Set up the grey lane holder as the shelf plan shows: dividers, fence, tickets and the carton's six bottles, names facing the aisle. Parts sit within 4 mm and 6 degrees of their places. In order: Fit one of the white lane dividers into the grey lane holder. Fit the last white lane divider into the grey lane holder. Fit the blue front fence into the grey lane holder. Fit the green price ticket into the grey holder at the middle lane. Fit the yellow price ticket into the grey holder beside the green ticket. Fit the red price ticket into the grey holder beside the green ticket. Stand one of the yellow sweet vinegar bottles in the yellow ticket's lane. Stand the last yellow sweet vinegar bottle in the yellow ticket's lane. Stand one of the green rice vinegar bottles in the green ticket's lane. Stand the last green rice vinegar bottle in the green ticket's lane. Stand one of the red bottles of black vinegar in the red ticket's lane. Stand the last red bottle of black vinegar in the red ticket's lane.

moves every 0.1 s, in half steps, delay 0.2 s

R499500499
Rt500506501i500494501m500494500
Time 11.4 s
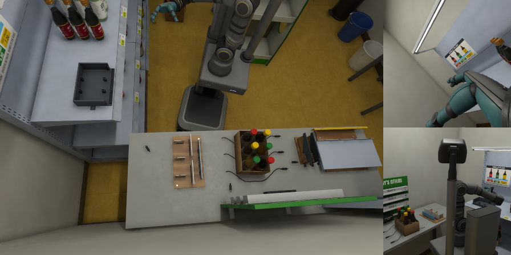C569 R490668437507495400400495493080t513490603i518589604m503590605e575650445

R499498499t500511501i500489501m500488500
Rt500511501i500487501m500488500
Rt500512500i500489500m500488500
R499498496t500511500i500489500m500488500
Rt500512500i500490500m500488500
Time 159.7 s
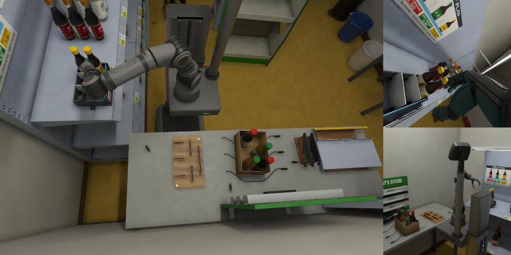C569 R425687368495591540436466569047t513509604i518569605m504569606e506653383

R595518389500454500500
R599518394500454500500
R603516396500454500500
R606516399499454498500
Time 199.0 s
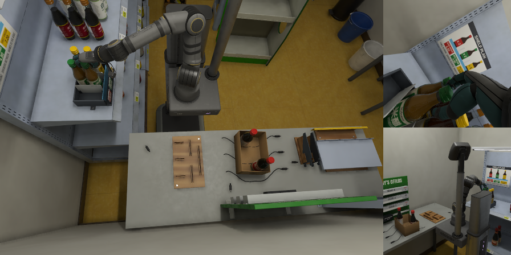C569 R406695393464590524407464494046t513510605i518569605m503569605e518653420

hold
R498500492496500497500
R497500488494500496500
R497498488494500496500
R498498492
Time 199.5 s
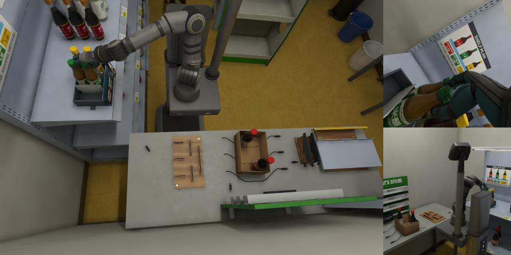C569 R406696392465591523406465495046t513510605i518569605m503569605e517653420

R500498496497500499500
R501500497
hold
hold
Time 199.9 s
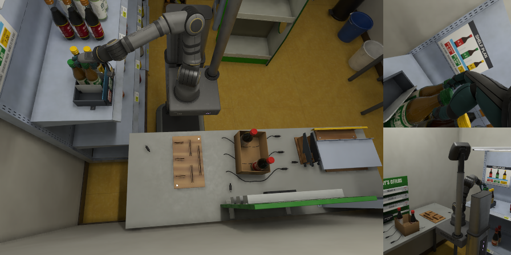C569 R406695391466592521406466495046t513510605i518569605m503569605e517653420

hold
Rt500507500i500494500m500494500
Rt500514500i500490501m500489501
Rt500513500i500490501m500489501
Ri500491500m500489500
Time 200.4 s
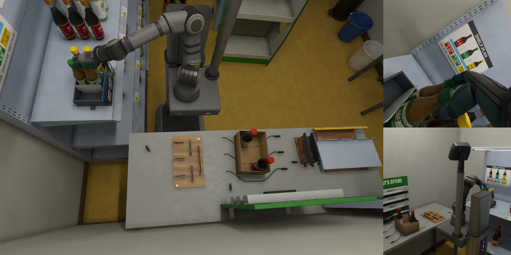C569 R406695391466592521406466496031t513518605i518562606m503562606e517653420

Rm500488498
Rt500507499i500494499m500487497
Rt500510498i500493498
Rt500513496i499492497
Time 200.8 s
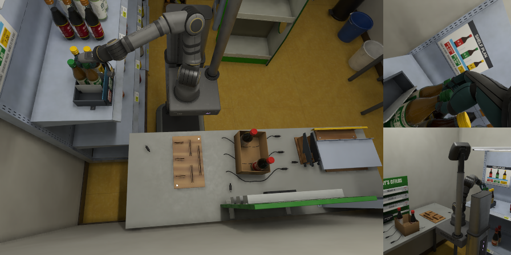C569 R406695391466592521406466495023t513520605i518555606m503556607e517653420

Rt499515496
Rt499517496
Rt500521494
hold
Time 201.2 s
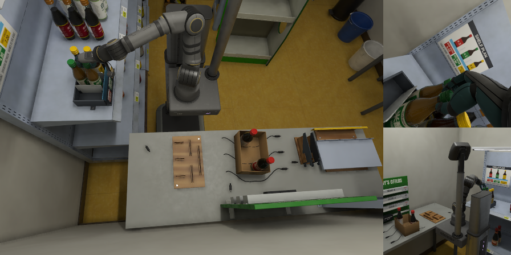C569 R406695391466592521406466495022t512520605i517554605m502556607e517653420

hold
Re505496491
Re510492475
Re516488461
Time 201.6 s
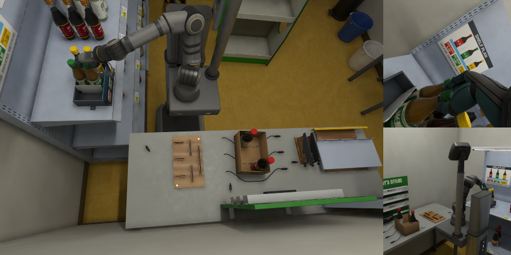C569 R406695391466592521406466495022t512521605i517555605m502557607e517653419

Re516488456
Re515490457
Re512492461
Re511494463
